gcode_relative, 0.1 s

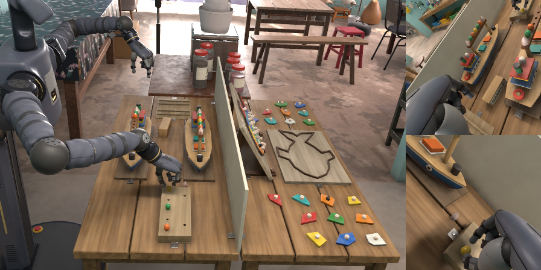R 534 -277 62, 0 0 -100, 98 19 0, 8, tips 15 30 123, 16 65 124, 6 43 73, -10 40 65, -21 39 59. L 435 313 243, 0 0 -100, -77 64 0, 47, tips 15 -4 124, 15 -89 125, 7 -43 74, -10 -40 66, -21 -39 59. Camera 467 -1463 914, 13 87 -48, 99 -11 6

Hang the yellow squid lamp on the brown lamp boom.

T1 G91 G1 X-0.1 Y0.0 Z-4.2 A0.0 B0.0 C0.0 S6.7
T1 M100 (thumb) 0.1 1.0 0.8
T2 G91 G1 X0.0 Y0.0 Z0.0 A0.0 B0.0 C0.0 S46.4
